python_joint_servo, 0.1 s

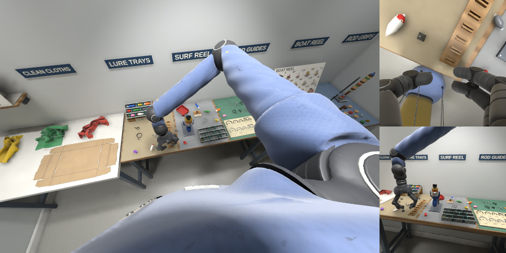R joints 83 11 -123 107 -62 -18 -105, 558 25 72, 3 -5 -100, 34 -94 6, 34, tips 0 -29 158, 15 27 160, -15 28 161. Torso joints 916. Head -15 56. Camera 126 -22 937, 53 -14 -83, -26 -97 0
arm.servo_j([1.448, 0.197, -2.145, 1.875, -1.085, -0.312, -1.835])
arm.gripper.move(0.034)
arm.move_thumb(0.000, -0.029, 0.158)
arm.move_index(0.015, 0.027, 0.160)
arm.move_middle(-0.015, 0.028, 0.161)
torso.move(0.916)
head.move(-0.263, 0.979)

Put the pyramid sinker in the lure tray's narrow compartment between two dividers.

arm.servo_j([1.462, 0.116, -2.154, 1.786, -1.066, -0.269, -2.054])
arm.move_thumb(0.000, -0.030, 0.159)
arm.move_index(0.015, 0.028, 0.160)
arm.move_middle(-0.015, 0.028, 0.160)
torso.move(0.915)
head.move(-0.261, 0.979)
